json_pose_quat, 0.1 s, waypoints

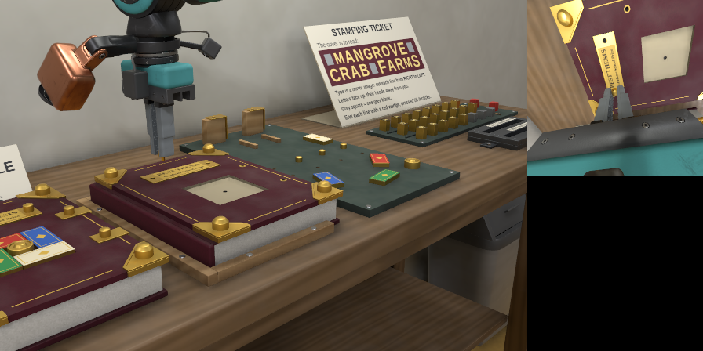R 768 245 79, 0 -1 -100, -100 0 0, 10. Base. Camera 78 705 315, 68 -65 -32, -69 -72 -1
{"arm": {"position": [0.768, 0.245, 0.079], "rotation": [0.005, 0.707, -0.707, 0.002], "gripper": 0.010}, "base": [0.000, 0.000, 0.000]}

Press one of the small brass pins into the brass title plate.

{"arm": {"position": [0.769, 0.264, 0.076], "rotation": [0.002, 0.707, -0.708, 0.001], "gripper": 0.000}}
